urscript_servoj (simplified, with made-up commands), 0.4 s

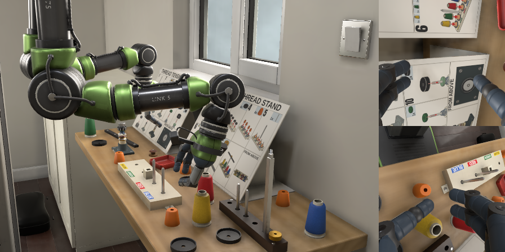R joints 15 -8 104 -9 -113 -107, 332 -232 140, -24 59 -77, 19 80 56, 19, tips 0 -19 145, 12 18 146, -12 18 146. L joints 15 -12 111 0 -99 -15, 463 300 152, 64 0 -76, -76 0 -64, 81, tips 0 50 146, 12 -48 147, -12 -48 147. Torso joints 726. Base. Camera 28 -1095 513, 33 90 -27, 94 -34 1
right: servoj([0.2688, -0.1392, 1.8198, -0.1529, -1.9645, -1.8739])
right: rq_move(216)
right: set_thumb([0.000, -0.019, 0.145])
right: set_index([0.012, 0.018, 0.146])
right: set_middle([-0.012, 0.018, 0.146])
left: servoj([0.2650, -0.2113, 1.9356, 0.0000, -1.7211, -0.2669])
left: rq_move(91)
left: set_thumb([0.000, 0.050, 0.146])
left: set_index([0.012, -0.048, 0.147])
left: set_middle([-0.012, -0.048, 0.147])
set_torso([0.726])
set_base([0.000, 0.000, 0.0000])

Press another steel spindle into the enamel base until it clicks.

right: servoj([0.5632, -0.0575, 1.5950, 0.1257, -1.9738, -1.4523])
right: rq_move(215)
left: servoj([0.2650, -0.2123, 1.9367, -0.0004, -1.7208, -0.2667])
left: set_index([0.012, -0.049, 0.147])
left: set_middle([-0.012, -0.049, 0.147])
